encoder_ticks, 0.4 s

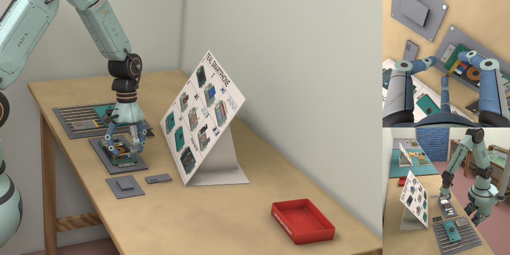R joints -14 19 121 -24 35 -56, 381 46 50, 1 -20 -98, 0 98 -20, 54, tips 0 -29 144, 35 14 146, -35 16 146. Torso joints 240. Base. Camera -189 -1517 907, 40 82 -42, 91 -41 7
1894,2269,3419,1773,2451,1408,54,0,-29,144,35,14,146,-35,16,146,240,0,0,2048

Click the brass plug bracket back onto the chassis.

1876,2273,3433,1768,2440,1433,39,0,-29,144,21,12,143,-21,13,143,240,0,0,2048
